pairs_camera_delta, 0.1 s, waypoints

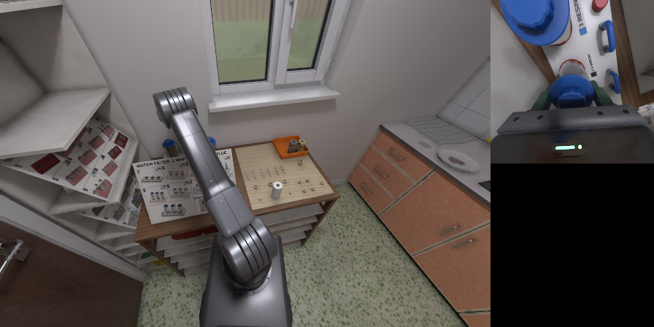R -324 -103 990, 0 69 72, -16 71 -68, 70. Base. Camera 777, 0 -69 -72

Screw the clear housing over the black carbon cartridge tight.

position x=+1 y=+1 z=-1 rotation rx=+0.0 ry=+0.9 rz=+1.0 grip=+20 | base forward=+0 left=+0 turn_left=+0.0
